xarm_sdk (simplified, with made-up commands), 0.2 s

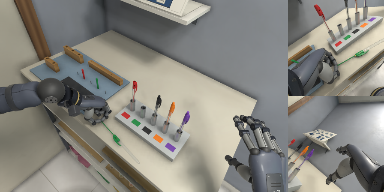R 542 -253 180, 67 61 -42, 31 28 91, 96, tips 15 -12 123, 21 106 124, 4 106 125, -13 107 122, -28 104 102. L 440 141 0, -2 -22 -97, -98 20 -3, 0, tips 17 -39 106, 19 -51 108, 6 -44 67, -10 -41 60, -22 -40 54. Base. Camera 214 -182 553, 58 38 -72, 61 -79 8
right.set_servo_cartesian([541.6, -253.0, 180.4, 115.1, 0.0, 132.0])
right.set_gripper_position(850)
right.move_thumb(15.0, -12.1, 123.1)
right.move_index(21.1, 105.7, 124.2)
right.move_middle(4.0, 106.4, 125.3)
right.move_ring(-12.5, 106.7, 121.6)
right.move_little(-28.2, 104.4, 102.2)
left.set_servo_cartesian([440.1, 141.2, -0.2, -178.5, -12.9, -102.0])
left.set_gripper_position(0)
left.move_thumb(17.4, -38.6, 106.5)
left.move_index(19.1, -51.5, 108.2)
left.move_middle(6.5, -43.7, 67.4)
left.move_ring(-9.5, -41.0, 59.8)
left.move_little(-21.6, -40.3, 54.4)
base.move(0.0, 0.0, 0.0)

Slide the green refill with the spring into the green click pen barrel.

right.set_servo_cartesian([541.5, -253.0, 180.5, 115.1, 0.0, 132.0])
right.move_thumb(14.9, -12.0, 123.1)
right.move_index(21.1, 105.6, 124.3)
right.move_middle(3.9, 106.3, 125.3)
right.move_ring(-12.6, 106.7, 121.6)
right.move_little(-28.2, 104.3, 102.2)
left.set_servo_cartesian([438.9, 133.4, -0.3, -178.0, -13.0, -102.1])
left.move_thumb(17.6, -40.7, 105.4)
left.move_index(20.0, -47.9, 106.1)
left.move_middle(6.4, -43.8, 67.7)
left.move_ring(-9.6, -41.2, 59.5)
left.move_little(-21.4, -40.3, 54.5)
base.move(0.1, 0.0, 0.0)
